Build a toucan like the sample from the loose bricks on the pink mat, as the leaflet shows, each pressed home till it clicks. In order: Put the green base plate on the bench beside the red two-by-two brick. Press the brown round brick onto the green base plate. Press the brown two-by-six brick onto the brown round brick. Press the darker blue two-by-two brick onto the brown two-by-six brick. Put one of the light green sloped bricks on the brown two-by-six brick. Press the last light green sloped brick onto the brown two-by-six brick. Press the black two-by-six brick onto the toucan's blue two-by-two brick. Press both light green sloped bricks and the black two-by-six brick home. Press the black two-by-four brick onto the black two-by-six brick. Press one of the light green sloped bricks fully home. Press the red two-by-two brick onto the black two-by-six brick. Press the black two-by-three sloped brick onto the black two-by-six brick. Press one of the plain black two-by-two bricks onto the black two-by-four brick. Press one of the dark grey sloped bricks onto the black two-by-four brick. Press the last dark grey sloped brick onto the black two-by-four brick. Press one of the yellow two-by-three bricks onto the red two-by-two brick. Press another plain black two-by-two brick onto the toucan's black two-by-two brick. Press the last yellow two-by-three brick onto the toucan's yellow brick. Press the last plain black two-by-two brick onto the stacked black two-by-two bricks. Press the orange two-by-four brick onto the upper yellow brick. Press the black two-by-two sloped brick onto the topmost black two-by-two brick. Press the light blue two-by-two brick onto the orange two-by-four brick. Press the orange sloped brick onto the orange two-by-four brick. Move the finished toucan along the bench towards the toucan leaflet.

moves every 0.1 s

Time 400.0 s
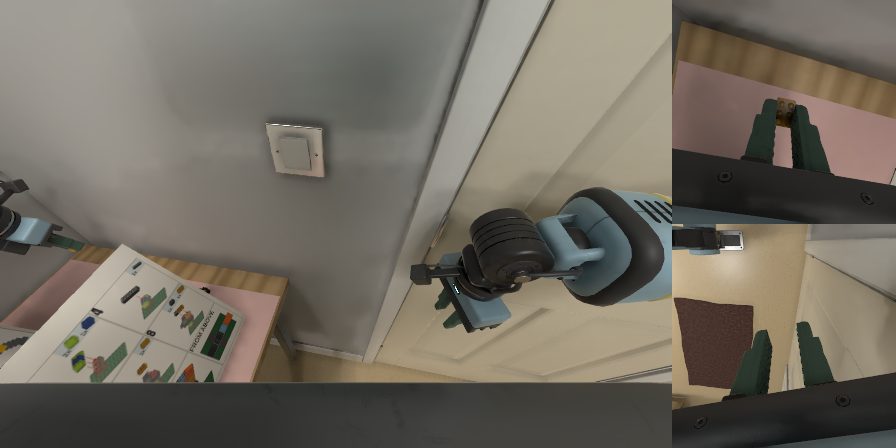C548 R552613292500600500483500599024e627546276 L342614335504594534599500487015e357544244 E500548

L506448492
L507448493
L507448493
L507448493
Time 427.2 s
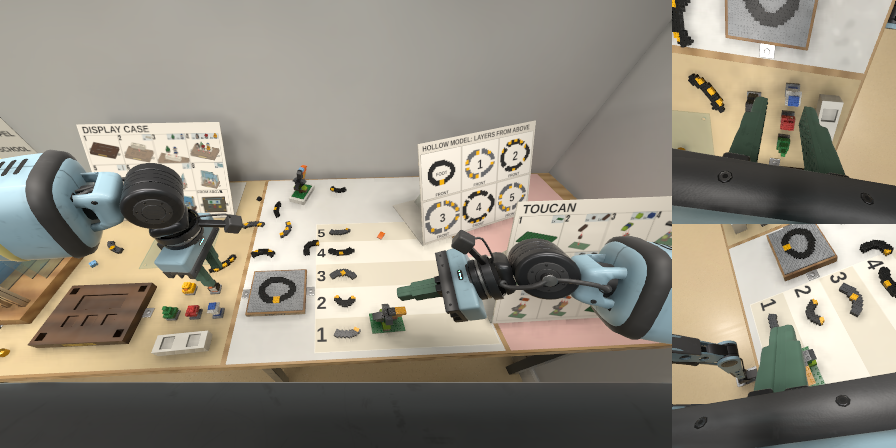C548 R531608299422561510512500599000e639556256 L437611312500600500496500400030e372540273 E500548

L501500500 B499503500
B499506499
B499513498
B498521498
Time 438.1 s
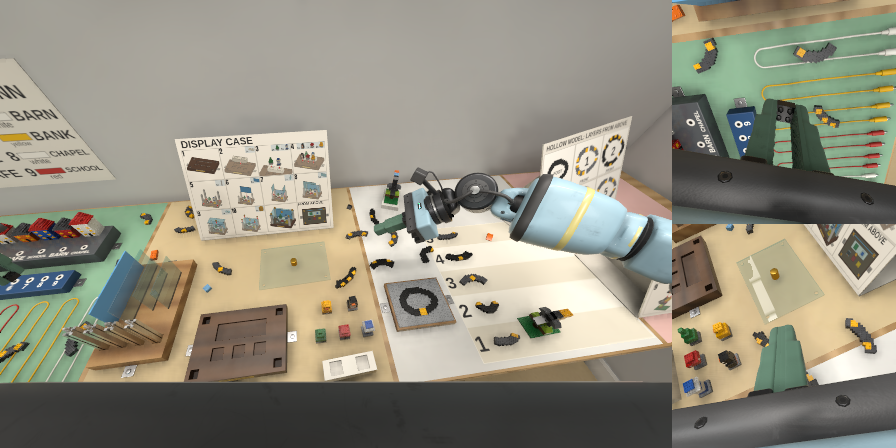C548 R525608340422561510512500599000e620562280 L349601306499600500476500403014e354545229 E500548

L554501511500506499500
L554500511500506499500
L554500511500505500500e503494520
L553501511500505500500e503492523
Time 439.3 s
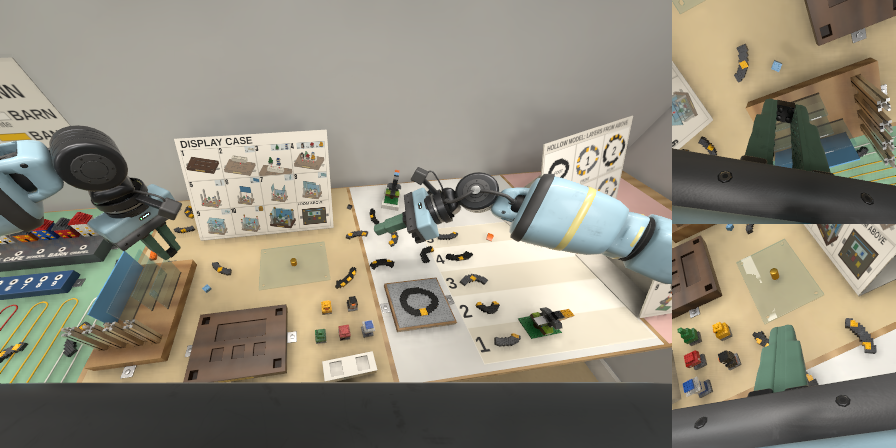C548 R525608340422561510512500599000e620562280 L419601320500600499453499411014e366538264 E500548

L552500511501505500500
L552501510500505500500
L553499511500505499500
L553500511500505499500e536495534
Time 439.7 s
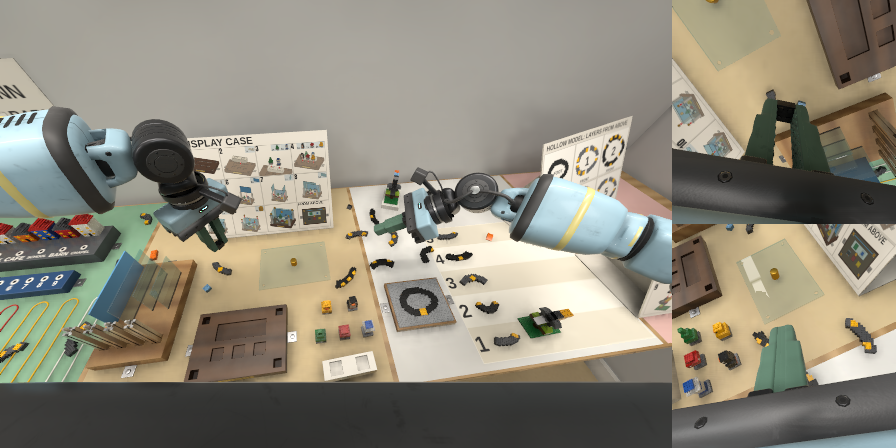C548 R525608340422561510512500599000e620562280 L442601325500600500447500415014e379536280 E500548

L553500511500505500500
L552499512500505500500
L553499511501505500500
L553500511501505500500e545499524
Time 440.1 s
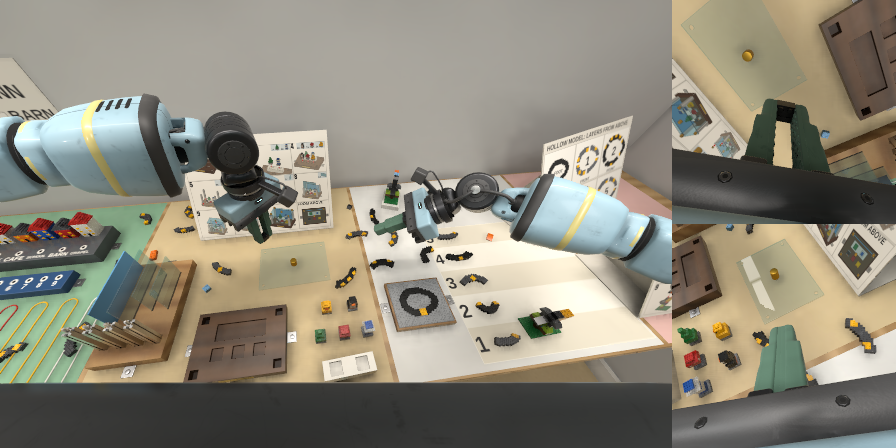C548 R525608340422561510512500599000e620562280 L465601329500600500441500419014e397535294 E500548

L552500511500506500500e547499521
L552500511500506499500e547501518
L553502511501505499500e548504515
L553505511501505500500e551506512
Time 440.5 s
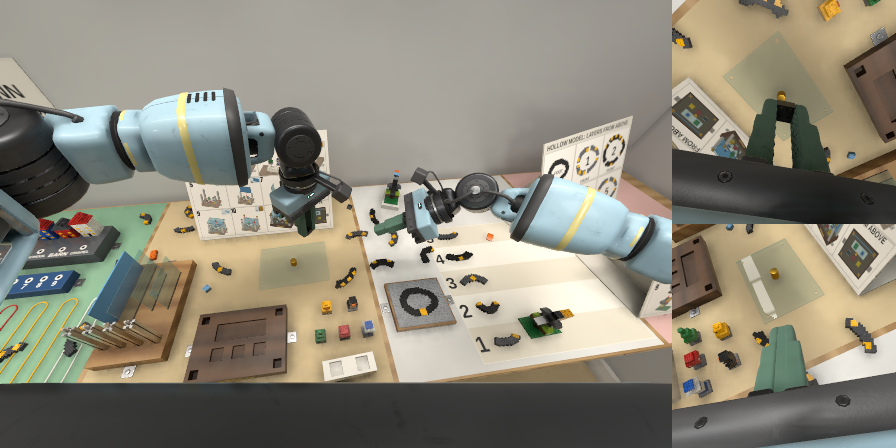C548 R525608340422561510512500599000e620562280 L488601334500600500434500425014e418535302 E500548

L551510510500505500500e551509508
L546516509500505500500e547513505
L530521507501504499500e532515503
L514521504501503499500e516513501
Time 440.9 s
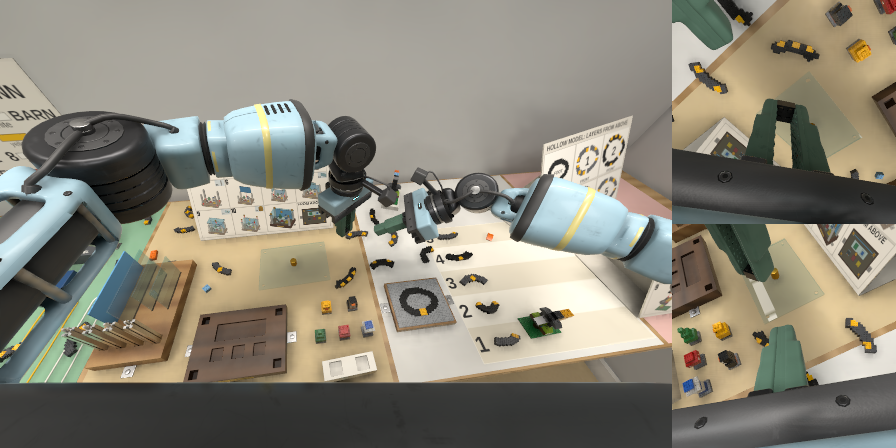C548 R525608340422561510512500599000e620562280 L506607338500600499429499429014e437541304 E500548

L504513502
hold
hold
hold
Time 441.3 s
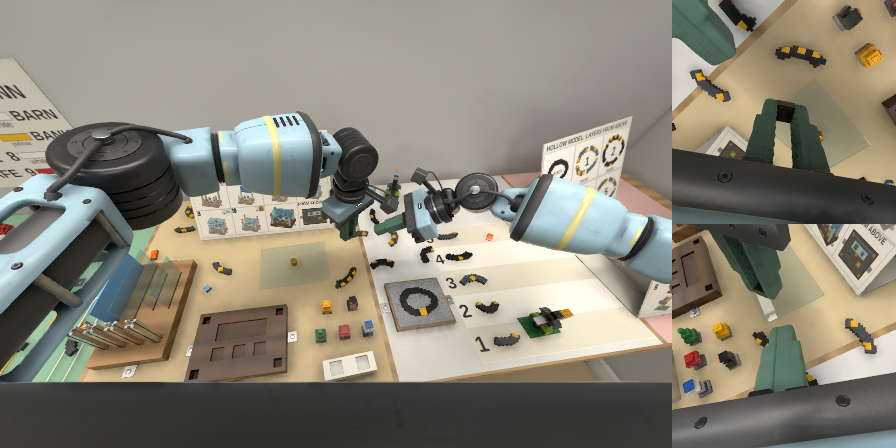C548 R525608340422561510512500599000e620562280 L508611338500600500428500430014e439543305 E500548

hold
hold
B499497496
B495491484
B490483470
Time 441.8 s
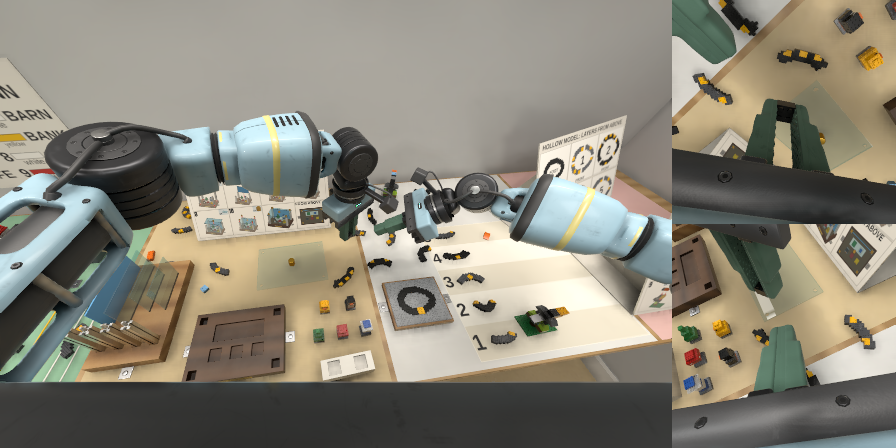C548 R525608340422562510512500599000e621562279 L508611338501600500428501430014e440543304 E500548

R503499498500500500500 B487477459
R503499498 B486475457
B488479463
B493487477
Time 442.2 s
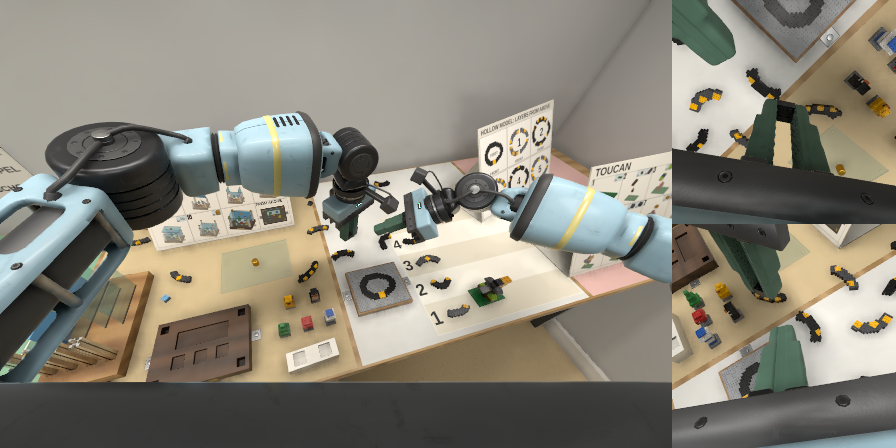C548 R524608340422561510512500599000e619562281 L507611338500600500428500430014e438543305 E500548

B497494489
B499493487
B498486474
B496478460
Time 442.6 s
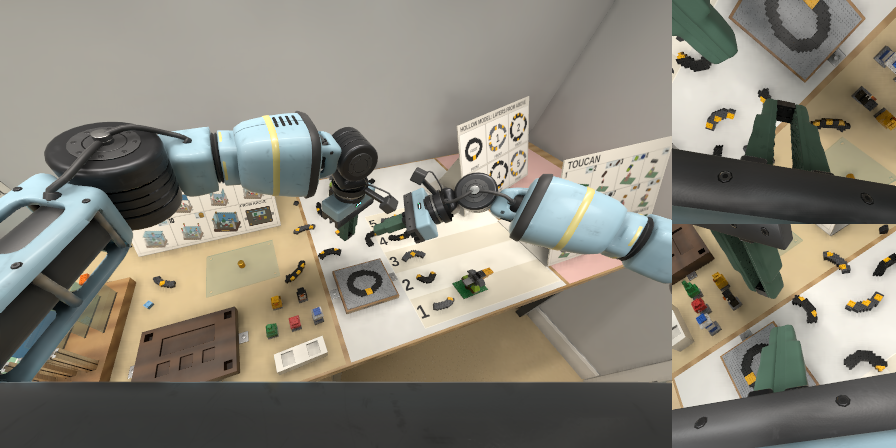C548 R525608340422562510512500599000e622562280 L508611338501600500428501430014e441543304 E500548

B494475456
B495477461
B497485474
B499494487
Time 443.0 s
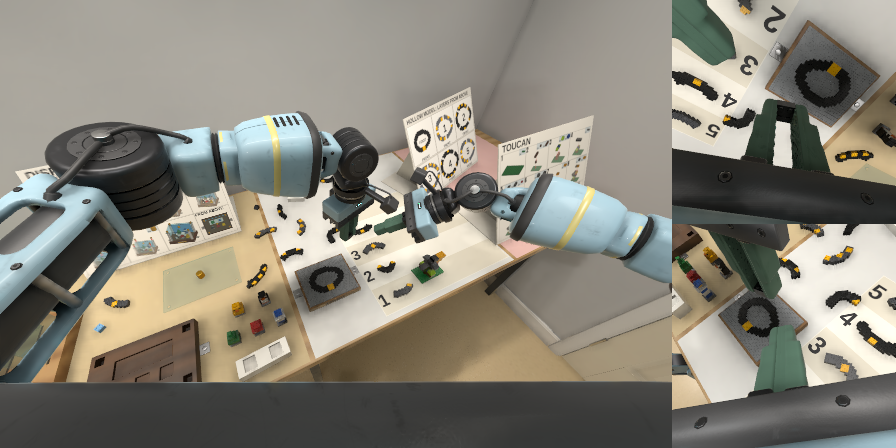C548 R524608340422561510512500599000e619562281 L507611338500600500428500430014e438543305 E500548

B501494486
B504487472
B505479457
B505476453
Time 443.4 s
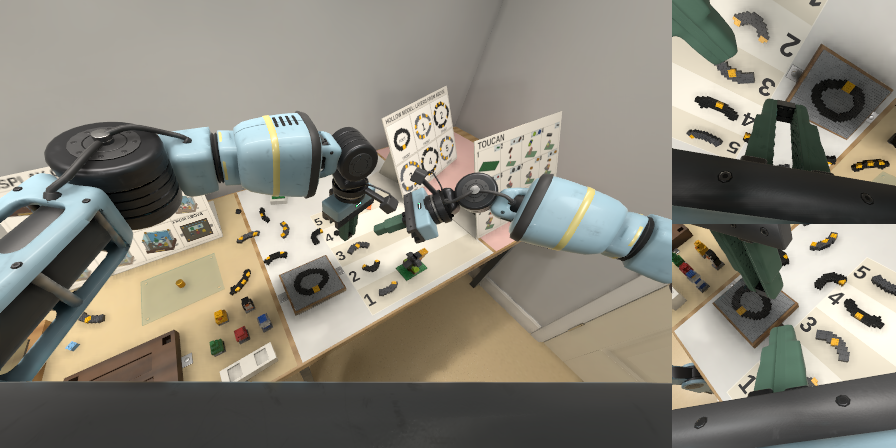C548 R525608340422562510512500599000e621562280 L508611338501600500428501430014e440543305 E500548

L503501500500500501500 B505480461
B503489478
B502495487
B506492480
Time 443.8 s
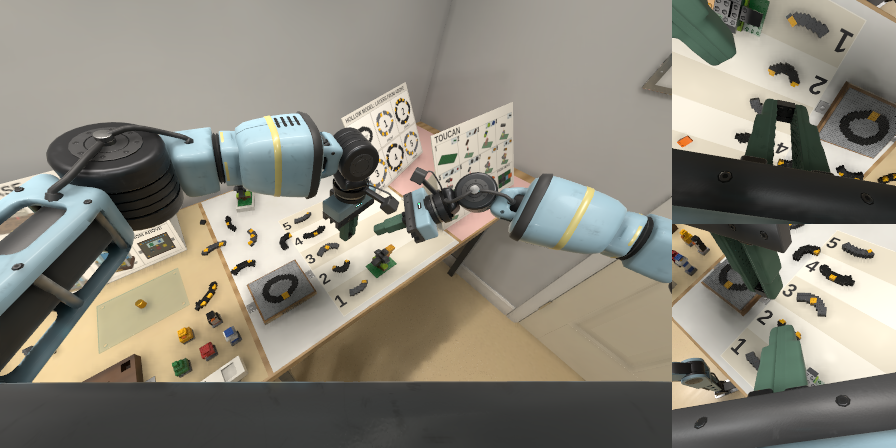C548 R525608340422561510512500599000e620562280 L508611339500600500428500430014e439543305 E500548

B511485464
B514480454
L505501501 B513481455
B509487469
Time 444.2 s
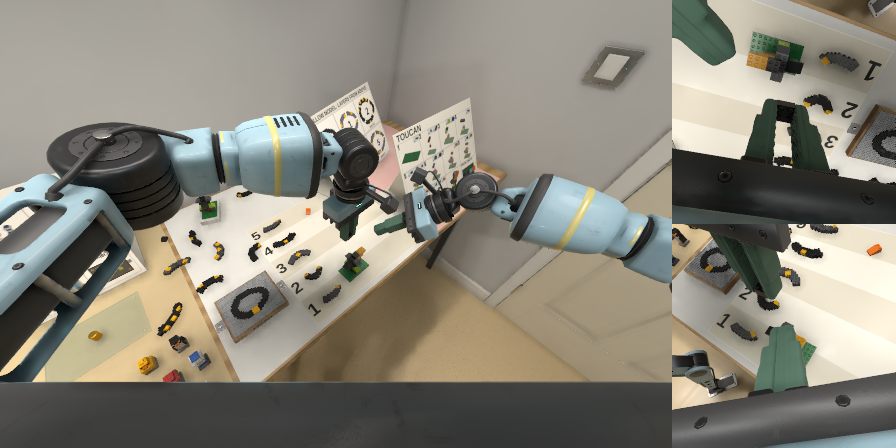C548 R524609340422561510512500599000e619562279 L507611338500600500428499430014e438543304 E500548

B503495487
hold
hold
hold
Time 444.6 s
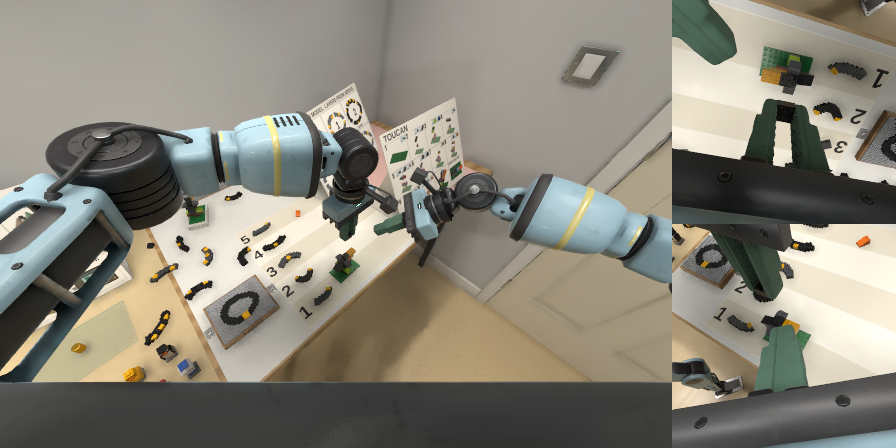C548 R525608340422562510512500599000e621562280 L508611339500600500428500430014e440543305 E500548

hold
hold
hold
R499513500500499500500 L499512499
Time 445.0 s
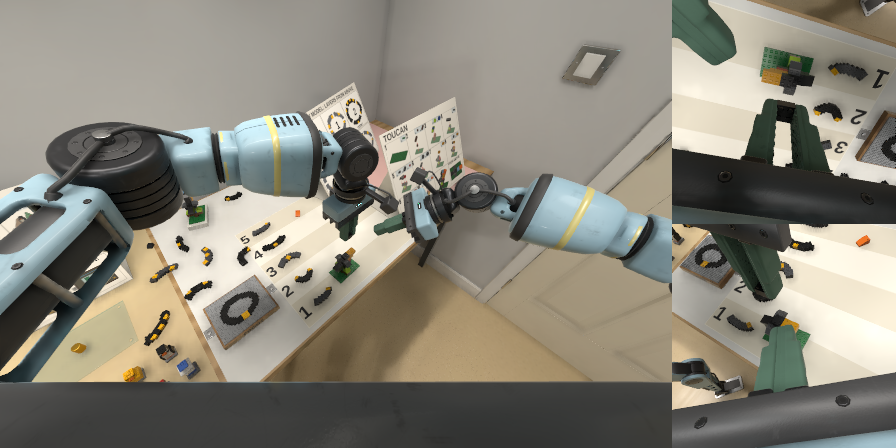C548 R525608340422562510512500599000e620562280 L508611338500600500428500430014e439543305 E500548

R499528500500498500500 L500524498
R498540500500497500500 L500527498
R498544501500496500500 L500521499
R497548500500496500500 L500512499500501500500
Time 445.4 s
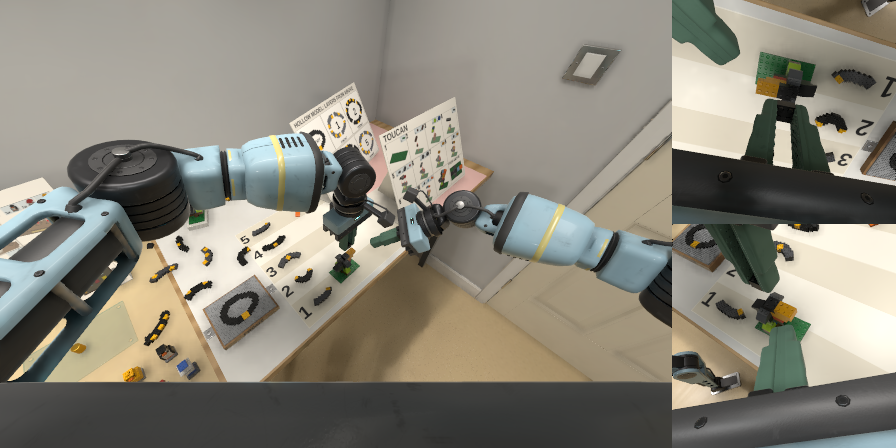C548 R524623340421562506508500600000e616571281 L508621338500600500428500430014e440549305 E500548

R496546499
R492533500500499500500
R489521500
R492510500
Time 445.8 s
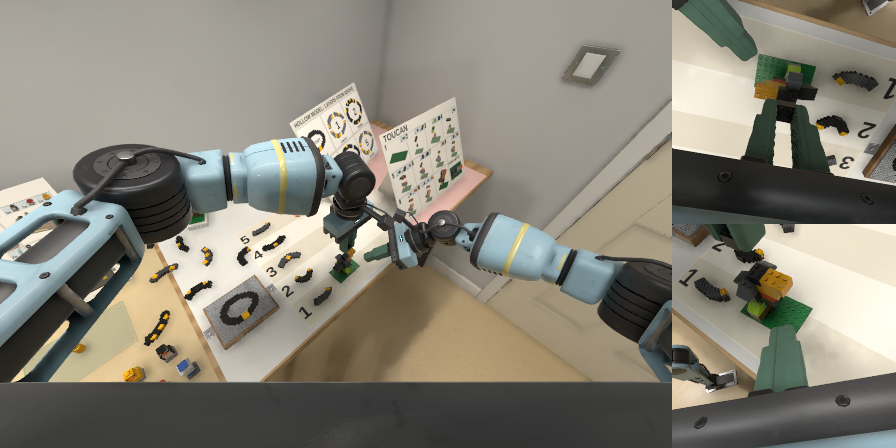C548 R521638340421561504505500600000e609579282 L508622338500600500428500431014e440549305 E500548

hold
hold
hold
hold
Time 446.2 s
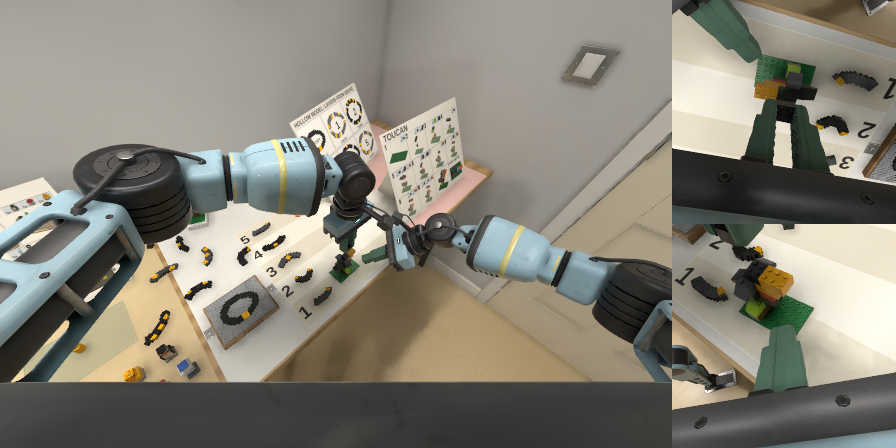C548 R520639340421561504505500600000e609580282 L508622338500600500428500431014e440549305 E500548

R493506501 L498506501500499500500
R487512502 L497511501
R487515502500499500500 L497514501
R491512502 L499513500
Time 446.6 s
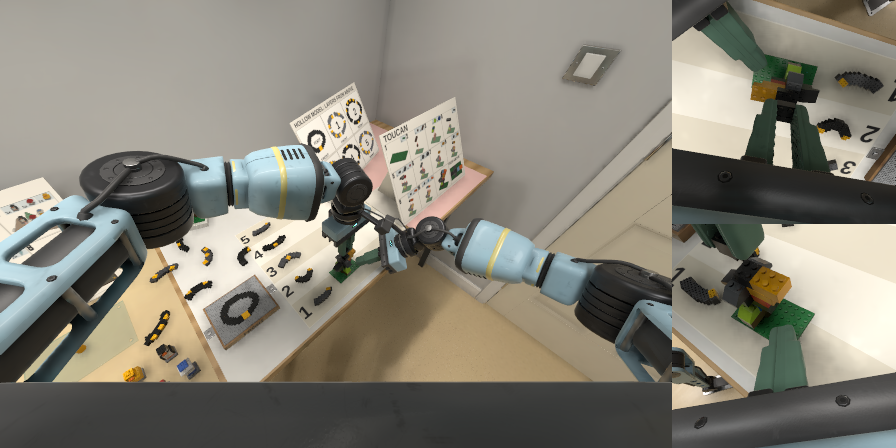C548 R516644341421561503504500600000e605583283 L507626338500600500428500430014e440551304 E500548

R494511500 L500512500
R497510500 L500510500e503502500
R499506500 L500506500
R500506499500500499500
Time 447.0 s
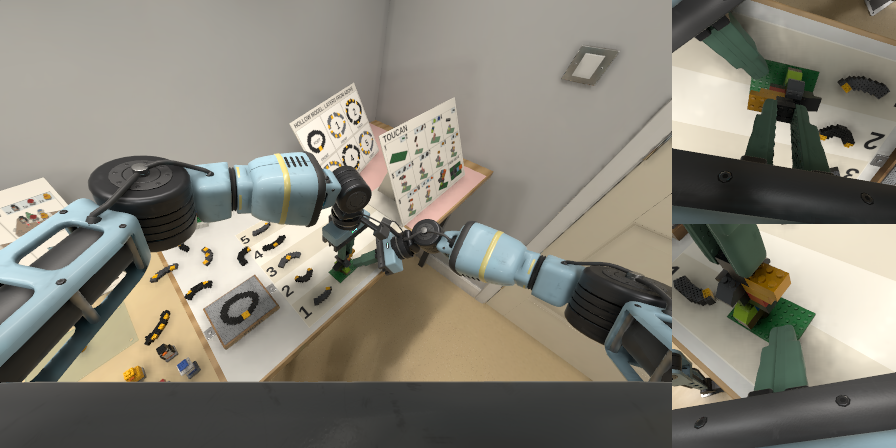C548 R514646341421561503504500600000e602585284 L507630338500600500428500430014e440553305 E500548

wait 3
L500501500
hold
hold
L500501501
L500501502
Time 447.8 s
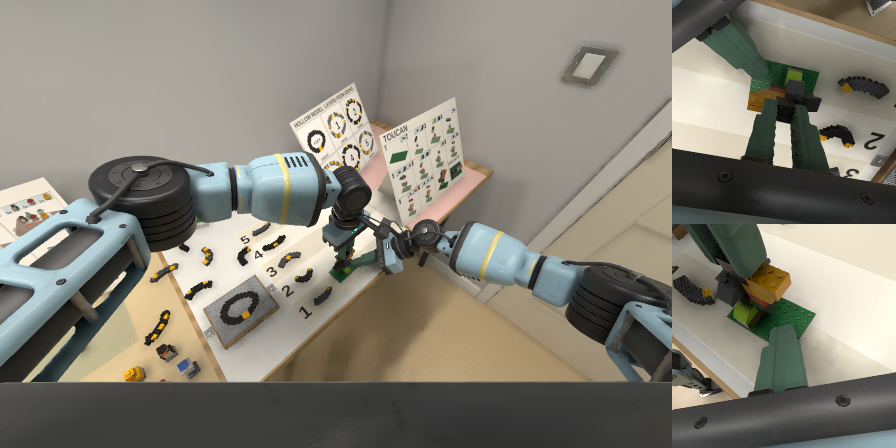C548 R514646341421561504504499600000e603585284 L507630338500600500428500430014e441553305 E500548

L500501503
L499500502
L498500501
L498501501
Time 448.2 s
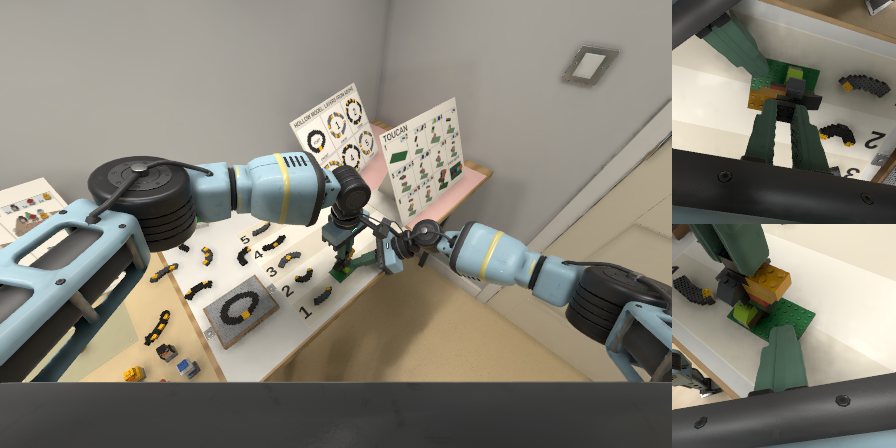C548 R514646341421561504504500600000e603585284 L506630338500600500428500430014e440553305 E500548

L499501500
L500501499
hold
L501501500
hold
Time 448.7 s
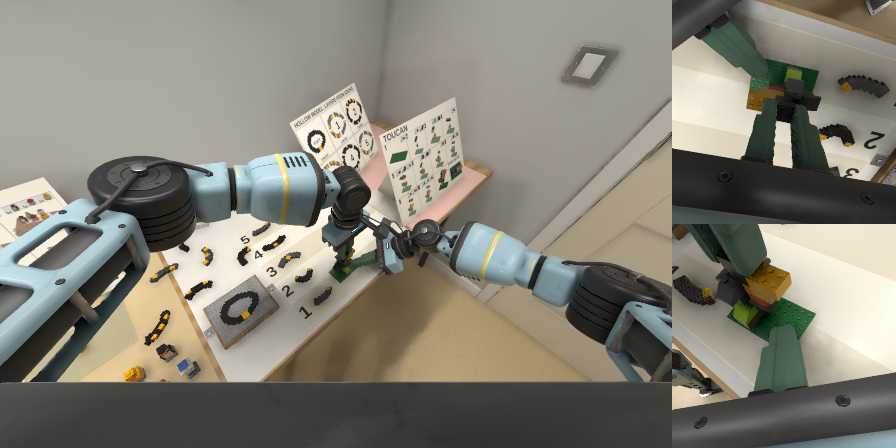C548 R515646341421561504504500600000e603585284 L507630338500600500428500430014e440553305 E500548

L501500501
L500501502
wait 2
L499501501
hold
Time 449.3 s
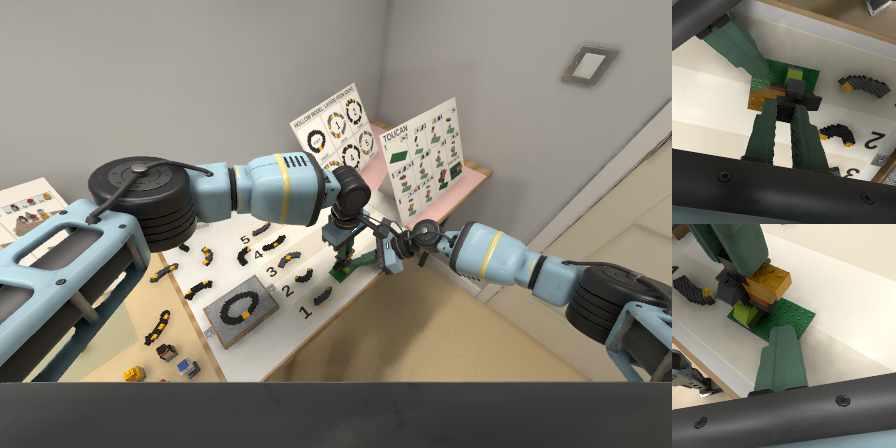C548 R514646341421561504504499600000e603585284 L507630338500600500428500430014e440553305 E500548

L499501500
hold
L500501500
hold
hold
L500501501
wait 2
